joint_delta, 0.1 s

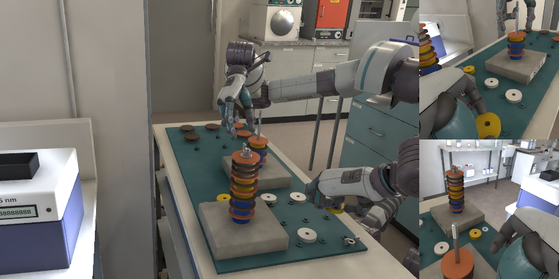R joints 70 65 -11 119 82 -77 38, 670 -314 141, -5 42 -91, 99 13 1, 43, tips 21 14 153, 21 102 155, 9 55 92. L joints 102 41 -58 101 101 -71 -1, 698 23 58, -36 -22 -91, -47 88 -3, 21, tips 24 -29 133, 25 -86 135, 8 -55 84. Torso joints 273. Camera 1363 349 506, -60 -70 -39, -77 64 3

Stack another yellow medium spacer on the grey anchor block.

R425546564467549531433501t500500500i500500500m500500501 L535478484523457527610497t500499499i500502499m500500500
